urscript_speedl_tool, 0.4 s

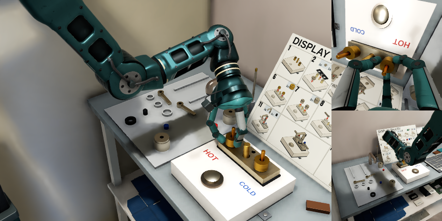R 145 606 699, 7 97 -23, -28 24 93, 33, tips 0 -23 153, 22 13 153, -22 13 152. Base. Camera 693, -2 59 80, 100 4 0

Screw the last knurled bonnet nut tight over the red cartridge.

speedl(in_tool([0.000, 0.000, -0.005, 0.00, -0.46, -1.86]), a=5)
rq_move(193)
set_thumb([0.000, -0.005, 0.001])
set_index([0.002, 0.002, 0.001])
set_middle([-0.002, 0.002, 0.000])
set_base([0.000, 0.000, 0.000])
